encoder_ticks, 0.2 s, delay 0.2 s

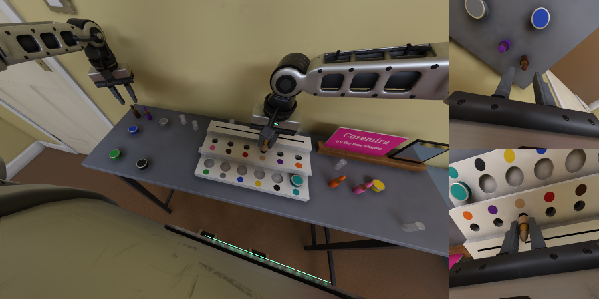R joints 98 15 -107 97 96 -74 76, 407 -11 84, 0 0 -100, -8 100 0, 18. L joints 100 70 -113 70 -82 78 -147, 453 519 84, 0 0 -100, -56 83 0, 35. Torso joints 421. Base. Head 18 55. Camera 109 22 443, 54 18 -82, 31 -95 0
3165,2218,825,3156,3140,1206,2912,18,3183,2841,766,2848,1114,2940,380,35,421,0,0,2048,2252,2675

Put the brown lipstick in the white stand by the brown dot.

3153,2220,817,3158,3125,1216,2915,14,3129,2836,760,2847,1117,2882,378,35,421,0,0,2048,2250,2673
